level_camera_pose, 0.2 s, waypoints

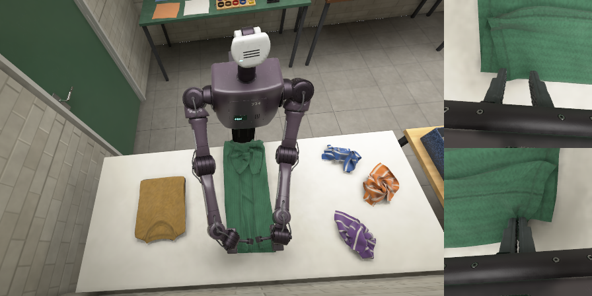R -47 1196 54, 0 100 0, 2 0 -100, 2. L 161 1173 66, -1 100 0, -3 0 100, 32. Base. Camera 2014, -8 89 45, 100 9 0
R488799264500600500502500400002 L540793266499600500497500600032 B500500500

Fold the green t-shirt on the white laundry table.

L540793267499600500497500600032
